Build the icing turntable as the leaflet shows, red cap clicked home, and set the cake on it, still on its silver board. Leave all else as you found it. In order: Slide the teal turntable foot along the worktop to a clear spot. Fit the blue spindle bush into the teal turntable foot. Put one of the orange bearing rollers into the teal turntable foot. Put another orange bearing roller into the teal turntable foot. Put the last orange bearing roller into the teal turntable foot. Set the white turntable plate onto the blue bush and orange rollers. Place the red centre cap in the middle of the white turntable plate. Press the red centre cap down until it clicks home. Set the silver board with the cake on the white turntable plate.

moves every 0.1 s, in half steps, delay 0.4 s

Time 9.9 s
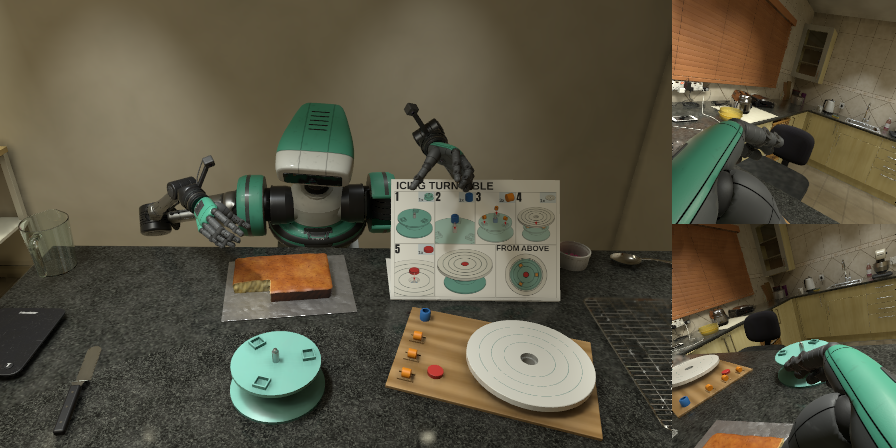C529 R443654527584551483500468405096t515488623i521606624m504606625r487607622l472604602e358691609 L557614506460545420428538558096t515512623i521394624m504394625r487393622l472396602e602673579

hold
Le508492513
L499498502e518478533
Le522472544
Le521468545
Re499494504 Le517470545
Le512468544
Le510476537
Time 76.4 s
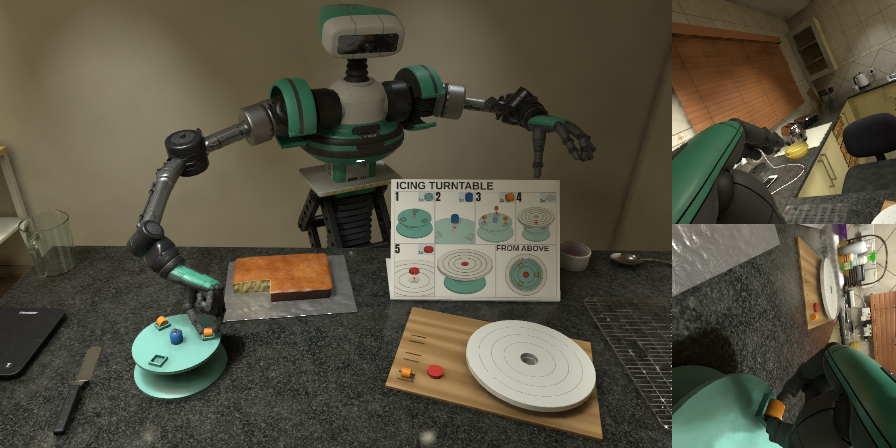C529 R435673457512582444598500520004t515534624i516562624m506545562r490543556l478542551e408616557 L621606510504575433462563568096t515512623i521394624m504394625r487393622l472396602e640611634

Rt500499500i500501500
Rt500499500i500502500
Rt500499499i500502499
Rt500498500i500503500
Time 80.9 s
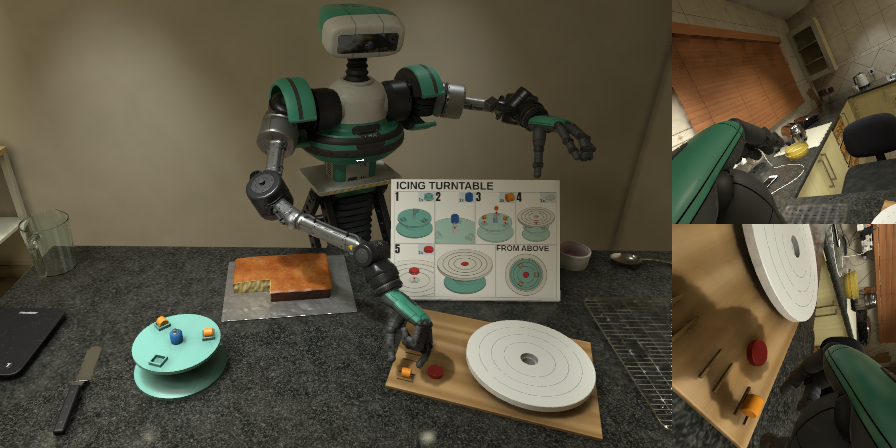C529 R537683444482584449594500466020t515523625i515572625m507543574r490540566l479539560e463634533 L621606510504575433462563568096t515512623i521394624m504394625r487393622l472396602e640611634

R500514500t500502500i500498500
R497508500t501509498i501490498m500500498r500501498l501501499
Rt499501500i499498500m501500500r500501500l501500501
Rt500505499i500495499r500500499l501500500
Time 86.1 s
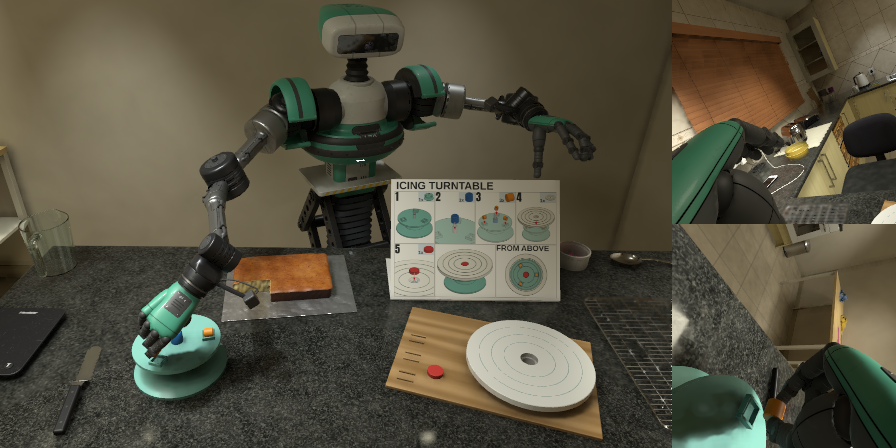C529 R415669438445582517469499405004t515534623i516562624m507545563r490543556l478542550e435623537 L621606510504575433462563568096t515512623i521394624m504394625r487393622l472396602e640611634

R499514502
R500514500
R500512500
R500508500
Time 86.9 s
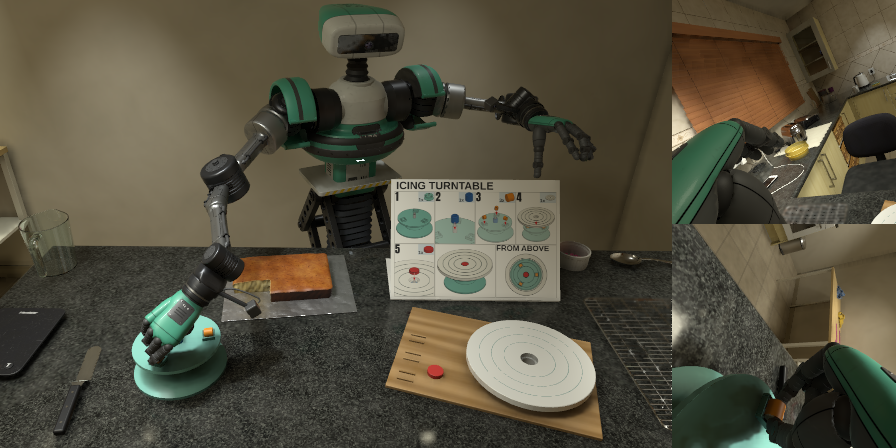C529 R415674438445582516468497405004t515534623i516561624m507545563r490543556l478542550e434625537 L621606510504575433462563568096t515512623i521394624m504394625r487393622l472396602e640611634

Rt499500500i500499500
Rt500499500i500501500
Rt500498500i500501500
Ri500502500
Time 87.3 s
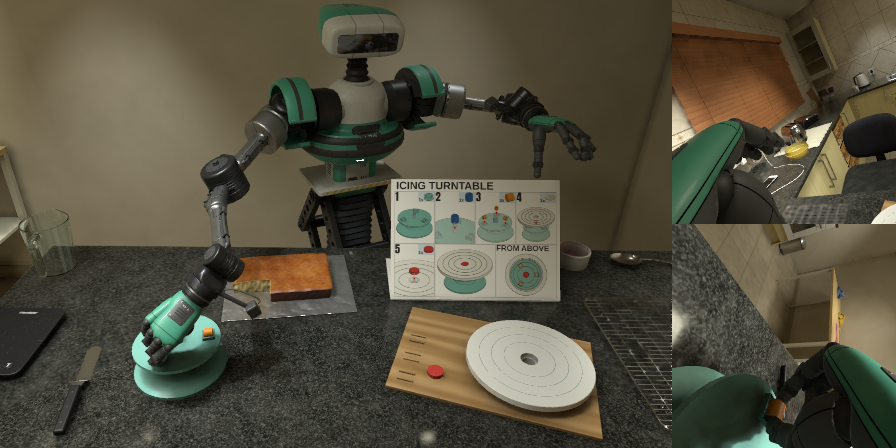C529 R415674439445582516468497405005t515534624i516561624m507545563r490543556l478542550e434625537 L621606510504574433462563568096t515512623i521394624m504394625r487393622l472396602e640611634

Rt501498500i500503500
Rt501497500
Rt501497500i500501500
Rt501497500
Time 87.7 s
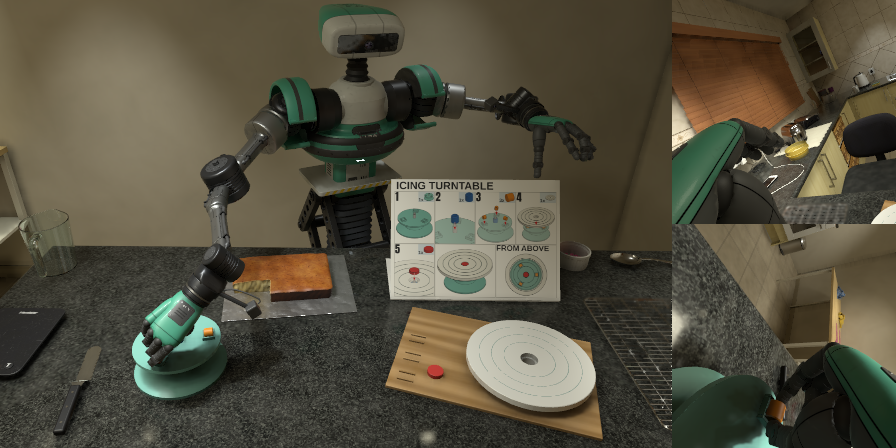C529 R416674438445582516468497405008t514531624i516563625m507545563r490543556l478542550e434625537 L621606510504575433462563568096t515512623i521394624m504394625r487393622l472396602e640611634

Rt500499500i500499500
hold
Rt500498500i500502500m500499504r500498503l500499501
R500494500t500497500i500503500m500498507r500498506l501498505
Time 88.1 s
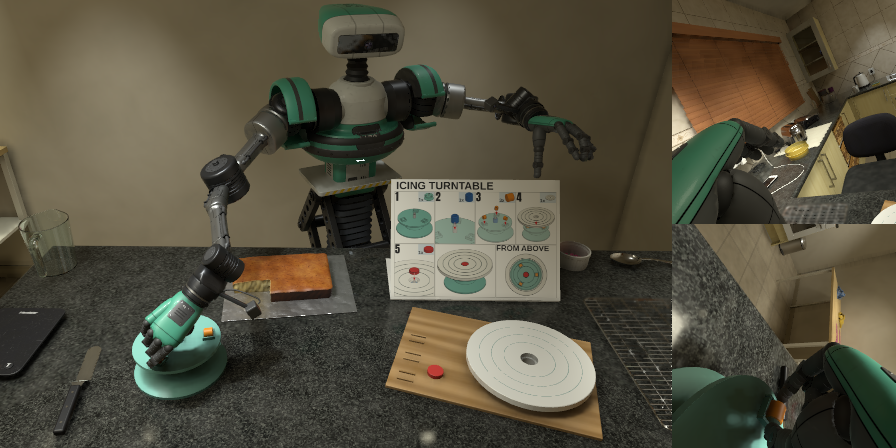C529 R415674438445582516468497405012t515528624i516566625m507545563r490543556l478542550e434625537 L621606510504575433462563568096t515512623i521394624m504394625r487393622l472396602e640611634

R500484500i499504501m500498508r500498506l500498504
R503466500m500500506r500500503l501499506
R509450502501500496500m500500502r500500502l500499504
R526444505500504487500m499500502r500500502l501499504
R554446508499508477500t500499501m499500502r500499503l500500502
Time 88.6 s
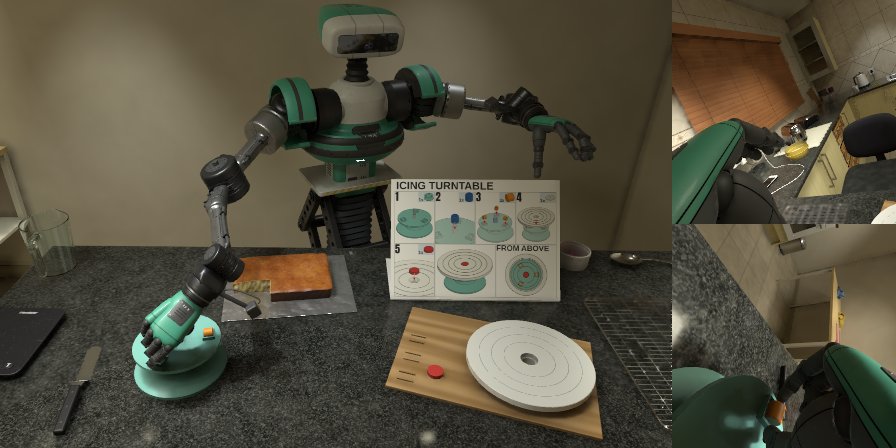C529 R415673438445582516468497405015t515525624i516568625m507543570r490540561l478540554e434625537 L621606510504575433462563568096t515512623i521394624m504394625r487393622l472396602e640611634

R580456509498510469500r500500502
R600464512498512459500r500500502e511488488
R609472514499514454500
R611472515499516454500
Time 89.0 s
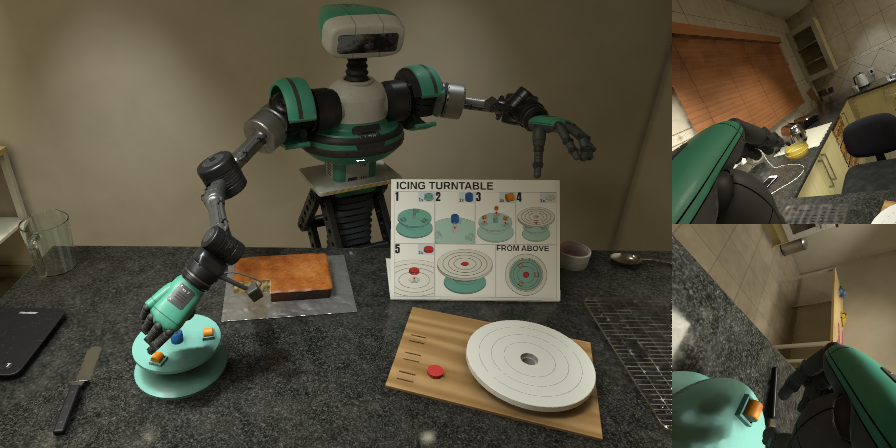C529 R421663439452586517466499406017t515524624i515570626m506543573r490540564l479539559e433622537 L621606510504574433462563568096t515512623i521394624m504394625r487393622l472396602e640611634

R611474515498516452500 L501500498500500503500
R613474516498516452500 L504500498500498507500
R610476516498516452500 L508504493500496517500
R613478516499514454500 L511506488499494529500
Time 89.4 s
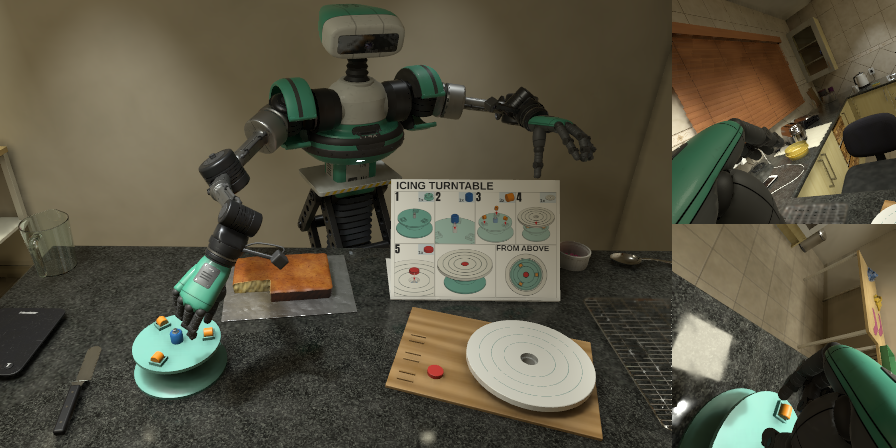C529 R443657442481596518459509409018t515524625i515570626m506543574r490540566l478539559e436621535 L621606510504575433462563568096t515512623i521394624m504394625r487393622l472396602e640611634

R611478515497514453500 L515508483500492537500
R613478516497514453500e516516499 L516510482501490543500
R610478516498514452500e516518499 L517512480500488547500
R610476516499514454500e520520500 L517512480500488547500
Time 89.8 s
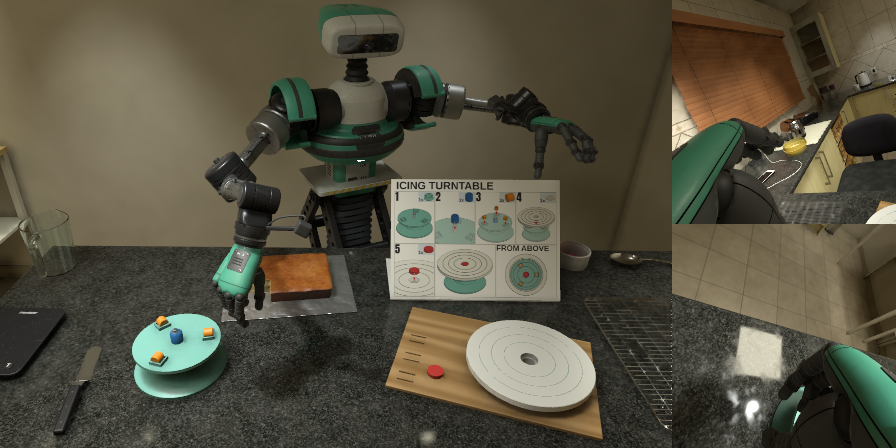C529 R467652445516597517454523414018t515524625i515570626m506543574r490540566l478539559e440623534 L623606509497574433453558567096t515512623i521394624m504394625r487393622l472396602e640612633

R608476515499514457500 L519514481500488547500
R607474514500512460500 L517512480498490546500
R601474515500510463500 L519514481498490546500
R599472514501510466500 L517512480498488546500
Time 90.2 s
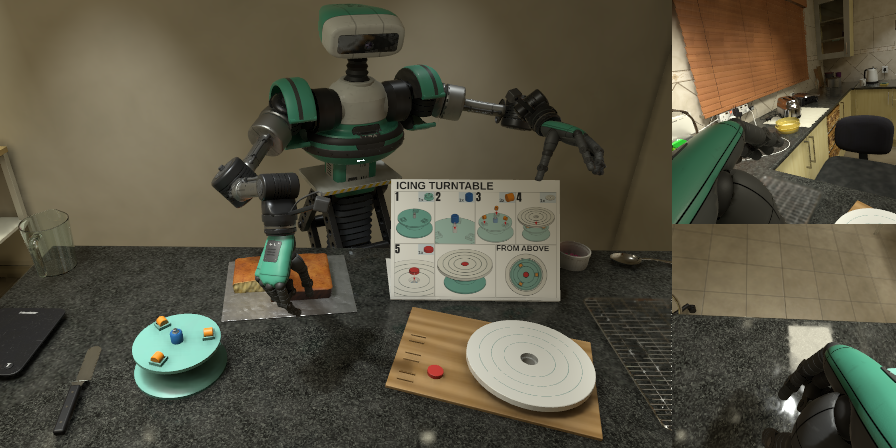C529 R491647448547587513456536418018t515524625i515570626m506543574r490540566l478539559e443627534 L625609505479570432432540562096t515512623i521394624m504394625r487393622l472396602e639614630

R597470514502510467500 L517512480500488547500
R597470514502510467500 L515514479501488546500
R598472515501510466500 L517514480501490546500e495506486
R599472514499510467500 L516516482500490547500
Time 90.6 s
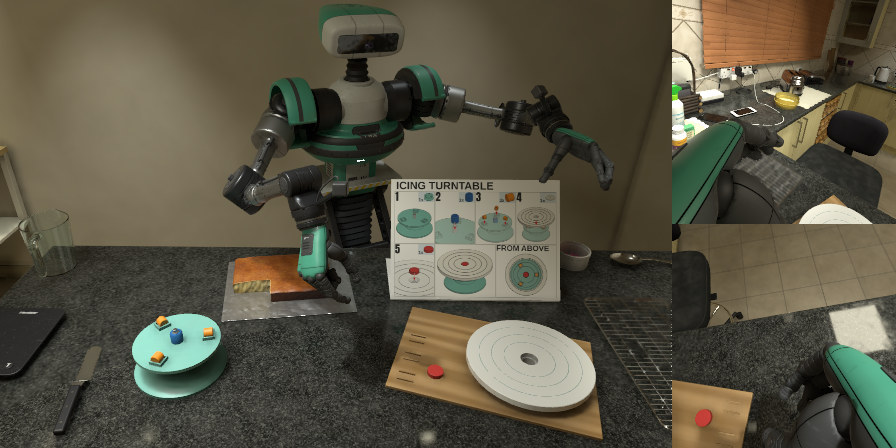C529 R513641451569572508460547422018t515524625i515570626m506543574r490540566l478539559e450631534 L628611501463560429419516556096t515512623i521394624m504394625r487393622l472396602e638616627

R599472514502510467500 L516514482498488546500
R599468514502510467500e543512502 L514514481498488546500
R598470515499510467500 L514514481500490547500
R598472515499510467500 L514514481500490547500
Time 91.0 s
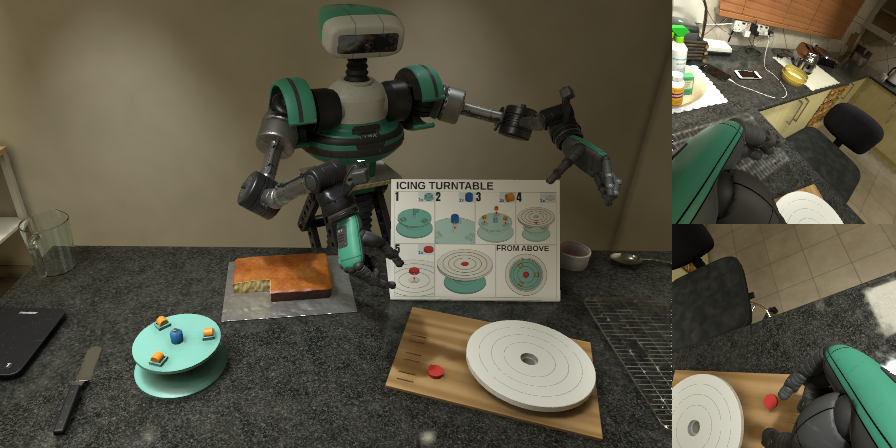C529 R534635453584554503467557425018t515524625i515570626m506543574r490540566l478539559e459635534 L631614496451545426414487550096t515512623i521394624m504394625r487393622l472396602e637618624

R599472514501510466500 L514514481500488547500
R599472514502510467500 L514516481501488546500
R598472515501510468500 L513514482500490544500
R591474515500510470500e542498506 L512512484499490542500
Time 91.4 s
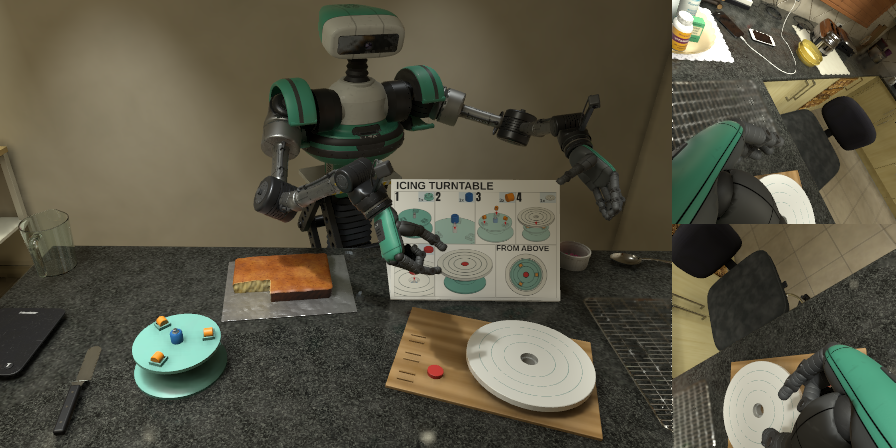C529 R554628456594533498476564427018t515524625i515570626m506543574r490540566l478539559e468638535 L634616492444527422419460543096t515512623i521394624m504394625r487393622l472396602e635621620

R573478512501508476500e523490499 L510512487499492534500
R551484508500506483500e506484495 L507506490501494523500
R529494504500504490500e499490494 L502504494500496513500
hold
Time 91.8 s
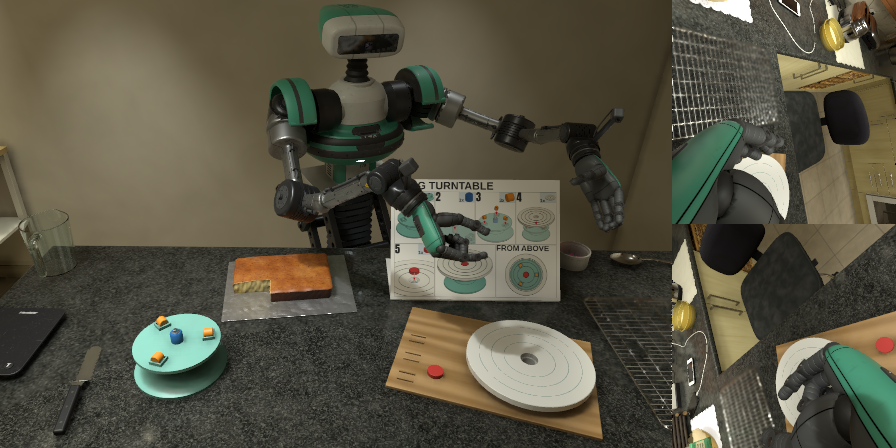C529 R574622459599512491486569429018t515524625i515570626m506543574r490540566l478539559e480640537 L637618488445509417433436538096t515512623i521394624m504394625r487393622l472396602e632624617

R500500500501500498500
hold
hold
hold
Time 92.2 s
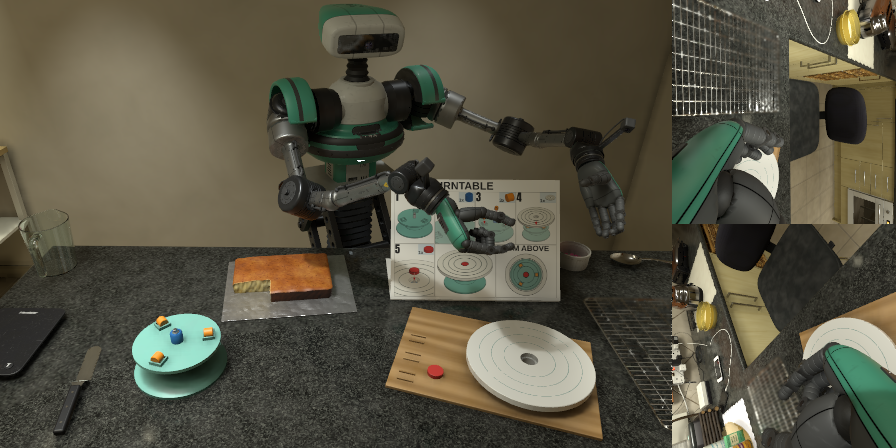C529 R582619460599503488489570430018t515524625i515570626m506543574r490540566l478539559e481637536 L638619487447503415440429536096t515512623i521394624m504394625r487393622l472396602e632625616

hold
hold
R497500500 L499498502
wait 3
Lt504498501i501497499m500499500
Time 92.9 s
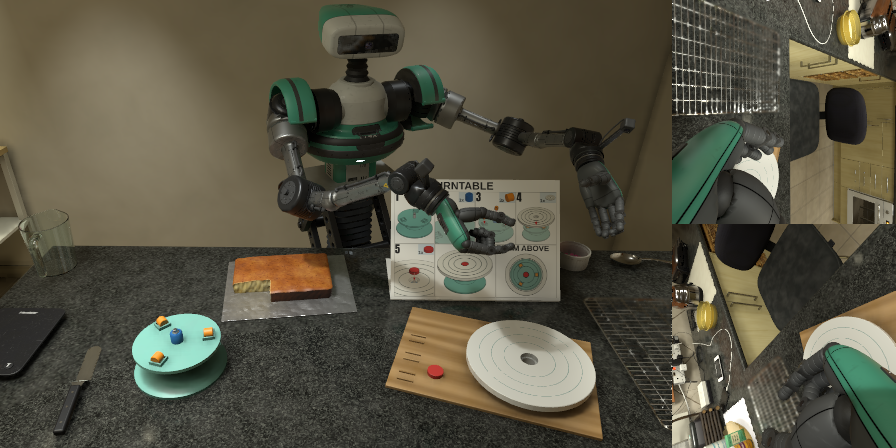C529 R582619460599503488490571430018t515524625i515570626m506543574r490540566l478539559e481637536 L638619487447503415439429536096t515512623i521394624m504394625r487393622l472396602e632625616

Lt525483503i503487494m500491499r499497499
Lt551449493i508472483m501473492r497485494l496496497
Lt551420472i511468476m501462483r494472486l489489491
Lt528422463i510473475m501465479r492471481l486483484
Lt503448470m501477480r493480484l485484483
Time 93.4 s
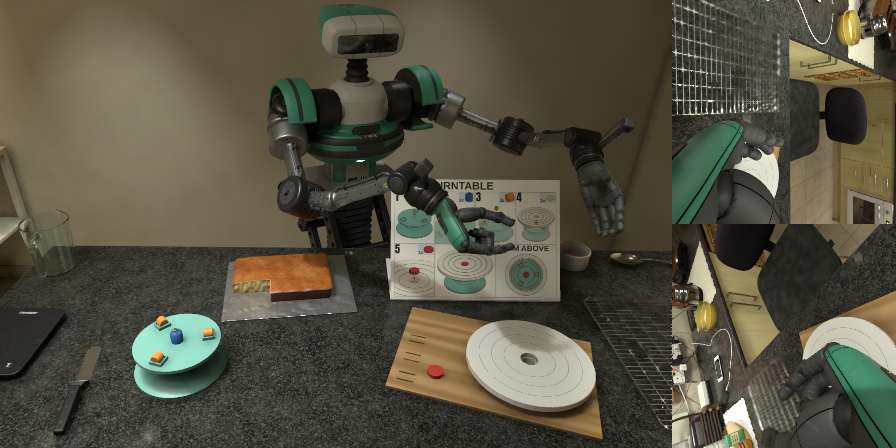C529 R581619460599503488490571430018t515524625i515570626m506543574r490540566l478539559e480637536 L638619487447503415439429536096t523508625i522390623m504391625r487393621l472396602e632625616

Lt495478486m501488488r496486485l488490487
Lt494491496
Lt497496498l496497495
Rt503502500i500505500m500500502
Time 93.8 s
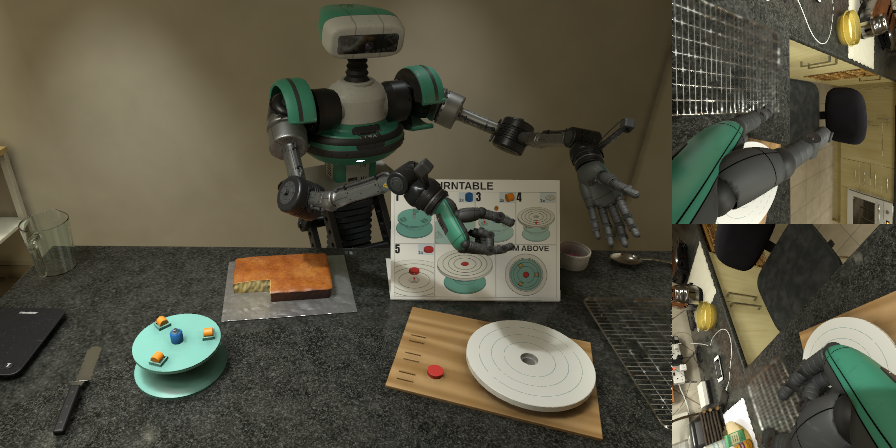C529 R581619460599503488490571430018t515524625i515570626m506543574r490540566l478539559e480637536 L638619487447503415439429536053t574421592i534358598m505348604r479360603l458382591e632625616

Rt523506499i501524500m500502518r500499507l501499501 Lt500499499
Rt544530489i505549491m498527545r498507533l500500517
Rt548549473i514560477m497579544r493547553l491524542
Rt529554464i513548471m500605508r487598527l476567535
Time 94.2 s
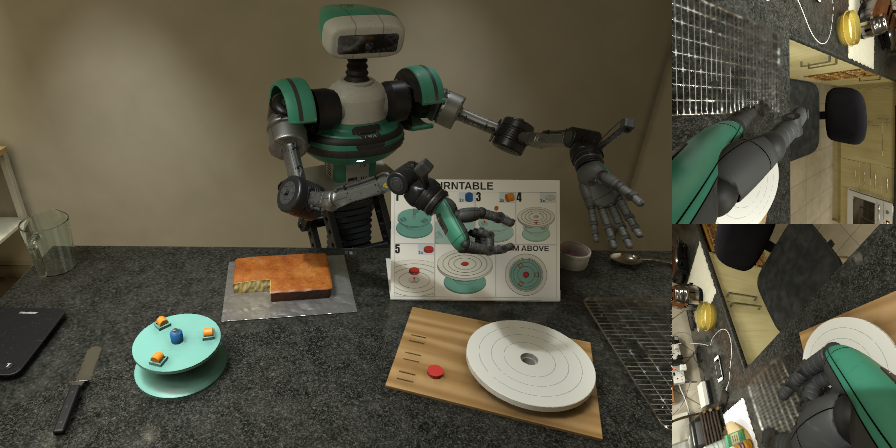C529 R581619460599503488490571430018t516524625i515571626m506543574r490540566l478539559e480637536 L638619487447503415439429536048t568412587i534356596m506343597r477352594l451377583e632625616

Rt508539471i511527477m502581481r489598492l473579506
Rt501518485i508512487r495560472
Rt499507494m501512486r499517485l494521484
Rt499501499r500505494l498509490
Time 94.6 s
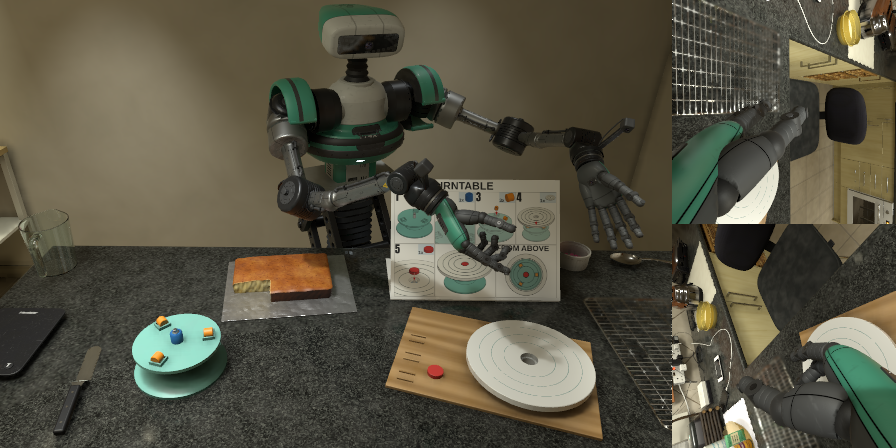C529 R581619460599503488490571430046t571576595i528639602m504635618r479611619l463583606e480637536 L638619487447503415439429536048t569412587i534356596m506343597r477352594l450376582e632625616

Rt498501500
hold
Le506486505
L498498499e513470510
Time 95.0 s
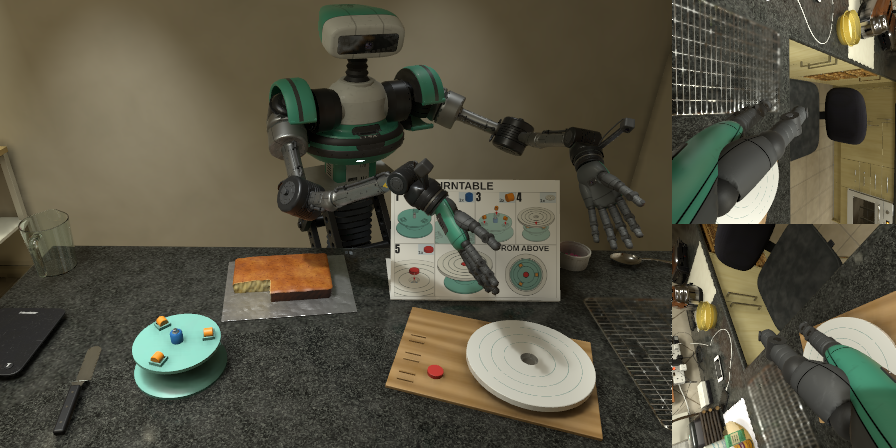C529 R581619460599503488490571430047t569588586i534645595m505656599r477646595l452621586e480637536 L638619487447503415439429536048t569412587i534356596m506343597r477352594l450376582e632625616

Le516460512
Le515458513
Le513458512
Le511456508
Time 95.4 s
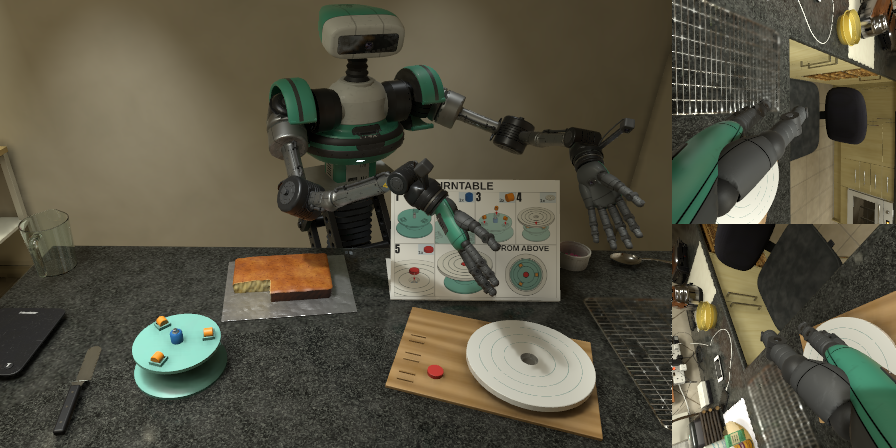C529 R581619459599503488490571430048t568588586i534645595m505657597r477648593l451624582e480637536 L638619487447503415439429536048t569412587i534356596m506343597r477352594l450376582e633622617

Le508460509
R500498500 Le506462505
Le505464504
hold
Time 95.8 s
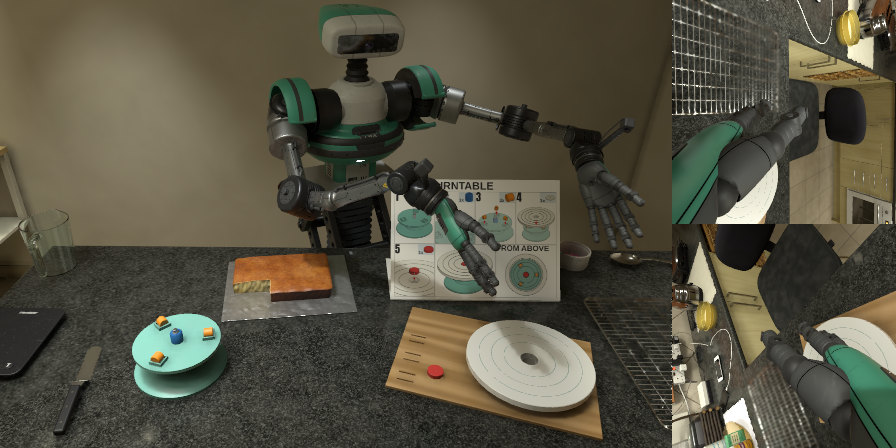C529 R581619460599503488490571430048t568588586i534645595m505657597r477648593l451624582e480637536 L638619487447503415439429536048t569412587i534356596m506343597r477352594l450376582e636614619

Le502484501
hold
hold
hold
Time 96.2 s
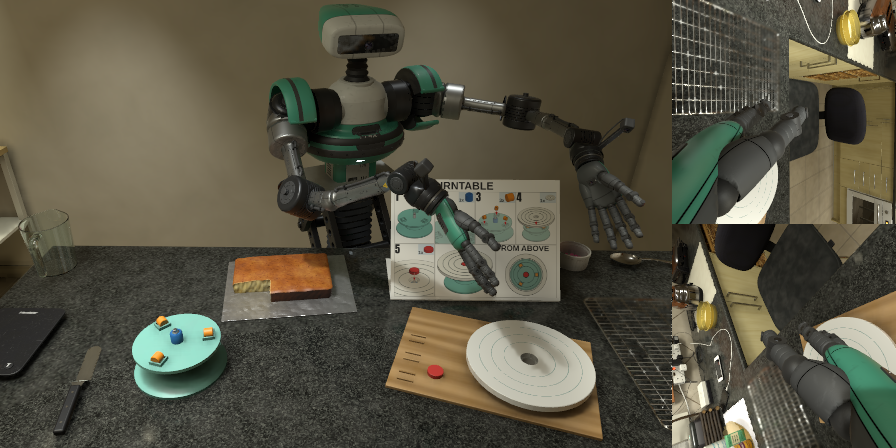C529 R581619459599503488490571430048t568588586i534645595m505657597r477648593l451624582e480637536 L638619487447503415440429536048t569412587i534356596m506343597r477352594l450376582e637607620

Re488490493
Re470474483
Re459462478
R497500500e461458476
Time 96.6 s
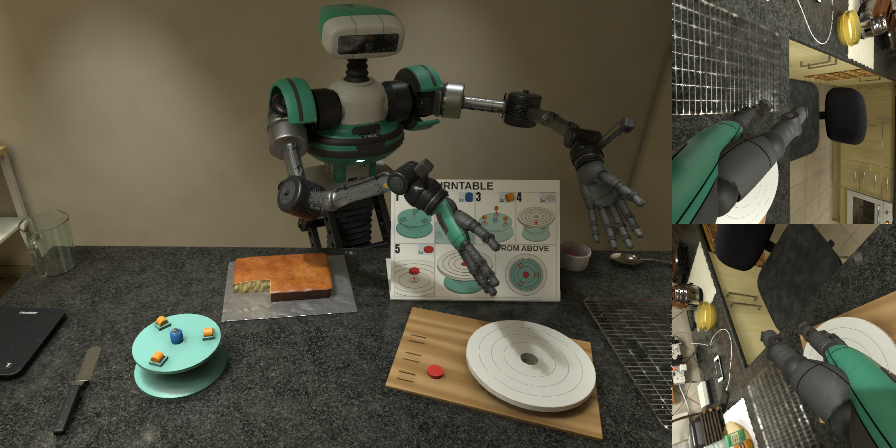C529 R581619459599503488490571430048t568588586i534645595m505657597r477648593l451624582e480637536 L638619487447503415440429536048t569412587i534356596m506343597r477352594l450376582e637606620

Re464456478
R500502500e467452481
R500500500e470448483
Re473448485
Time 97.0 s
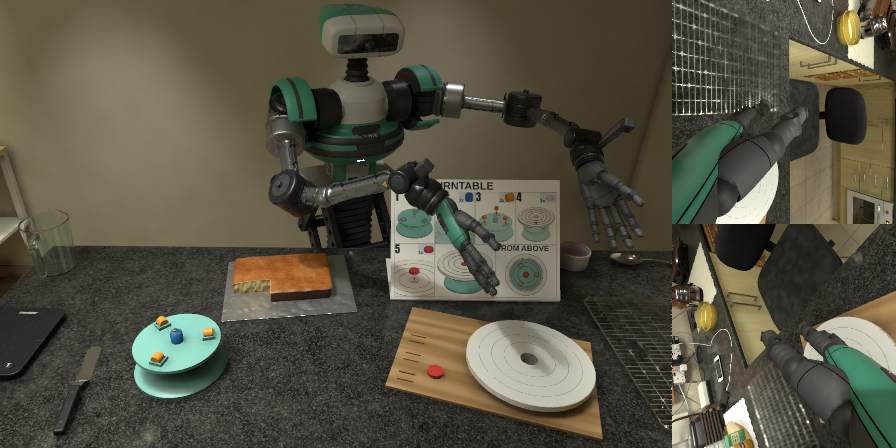C529 R582619460599503488490571430048t568588586i534645595m505657597r477648593l451624582e474631532 L638619487447503415440429536048t569412587i534356596m506343597r477352594l450376582e637606620

R497500500e480448487
Re486462492
hold
hold
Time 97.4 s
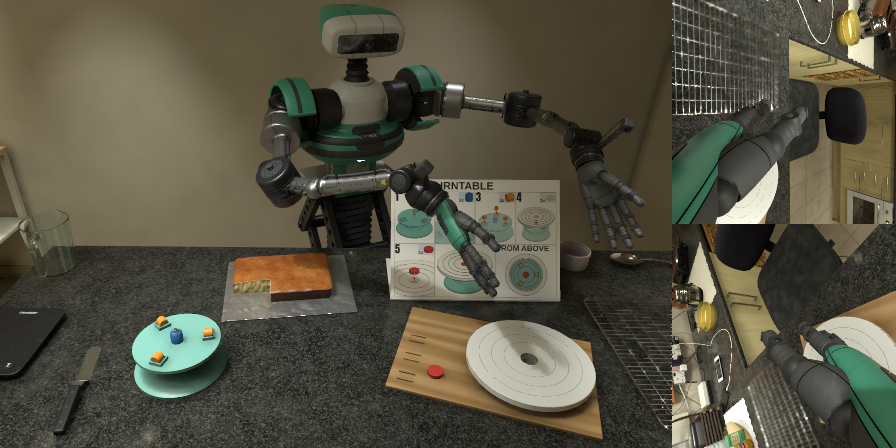C529 R582619460599502488490571430048t568588586i534645595m506657597r477648593l451624582e468621528 L638619487447503415440429536048t569412587i534356596m506343597r477352594l450376582e637606620

hold
hold
B500502498
B503510489
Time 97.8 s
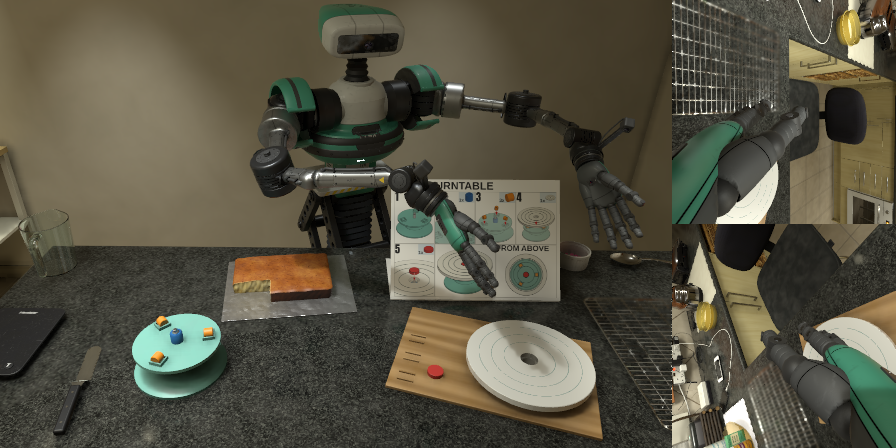C529 R581619459599502488490571430048t568588586i534645595m506657597r477648593l451624582e466616527 L638619487447503415440429536048t569412587i534356596m506343597r477352594l450376582e637606620

B506523476
B511538462
L514506501500500500500 B514550451
L516504502 B517558442
R510502500 B518562438
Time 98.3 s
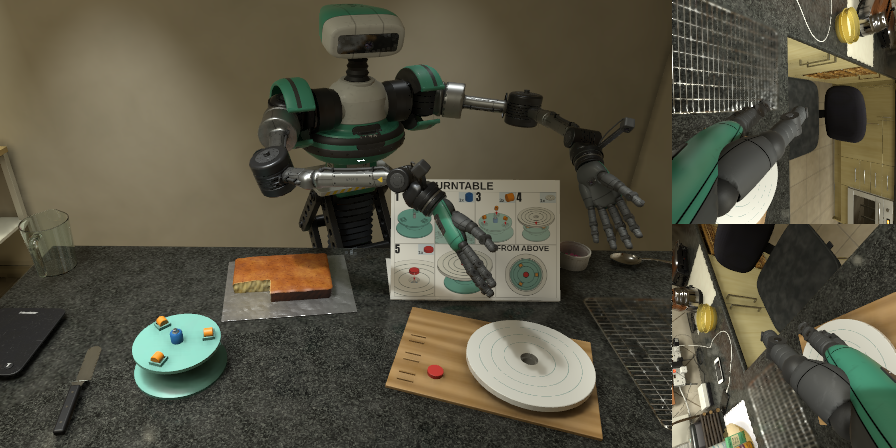C529 R579619458599502485488571430048t568588586i534645595m506657597r477648593l451624582e467616530 L636618484444503417440429538048t569412587i534356596m506343597r477352594l450376582e640606617

B519562437
B518558440
B516551446
B512542457
